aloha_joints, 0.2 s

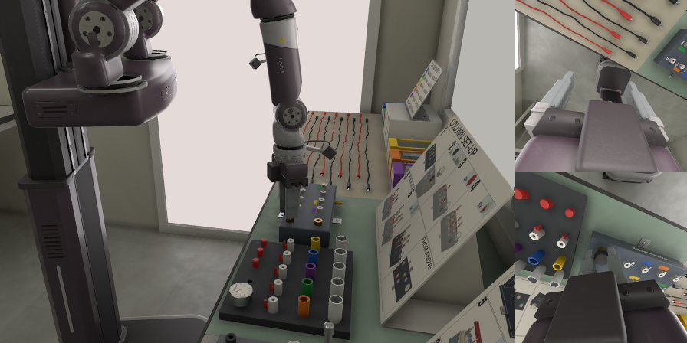R joints 0 43 41 87 -1 8 166, 411 -192 852, 1 0 -100, -25 97 0, 25. L joints 5 30 28 96 0 26 -5, 444 219 984, 0 0 -100, 0 -100 0, 94. Torso joints 820. Base. Camera 294 -1039 1297, 5 92 -38, 100 -6 -1
[0.080, 0.524, 0.486, 1.673, 0.001, 0.459, -0.080, 1.00, 0.008, 0.758, 0.719, 1.510, -0.015, 0.142, 2.901, 0.26, 0.820, 0.000, 0.000, 0.000]

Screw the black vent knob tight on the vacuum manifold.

[0.080, 0.524, 0.486, 1.673, 0.001, 0.459, -0.081, 1.00, 0.007, 0.760, 0.720, 1.509, -0.014, 0.142, 2.918, 0.44, 0.819, 0.000, 0.000, 0.000]
